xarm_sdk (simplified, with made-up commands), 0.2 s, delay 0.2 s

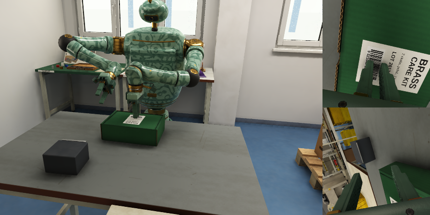R 512 -184 937, 85 -3 -52, -52 1 -85, 50. L 535 5 871, 0 0 -100, 100 -2 0, 12. Base. Camera 1554 305 1296, -93 -16 -34, -18 98 2
right.set_servo_cartesian([512.3, -184.1, 936.8, -121.7, -0.4, -91.6])
right.set_gripper_position(388)
left.set_servo_cartesian([534.8, 5.2, 870.6, 179.9, 0.1, 88.7])
left.set_gripper_position(89)
base.move(0.0, 0.0, 0.0)

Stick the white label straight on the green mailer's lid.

right.set_servo_cartesian([512.6, -184.0, 936.6, -121.7, -0.4, -91.6])
left.set_servo_cartesian([534.0, 8.7, 890.1, 180.1, 0.3, 88.7])
